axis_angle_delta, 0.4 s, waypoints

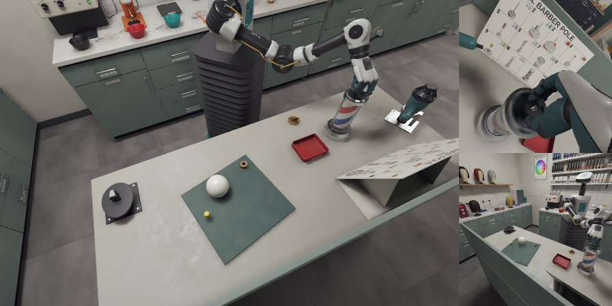R 641 -214 248, 0 1 -100, 78 -62 -1, 21, tips 14 29 124, 24 65 125, 6 64 125, -10 41 57, -22 40 52. Base. Camera 503 -1049 841, -28 50 -82, 90 44 -4

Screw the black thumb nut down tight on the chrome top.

position: 0.2 0.0 0.0; rotation: -0.01 0.01 -1.00 43.7; gripper: 0.6; thumb: 0.3 1.2 -0.3; index: -0.1 -0.5 -0.1; middle: 0.0 -0.4 -0.1; ring: 0.0 0.0 -0.1; little: 0.0 0.0 0.0
base: 0.0 0.0 0.0
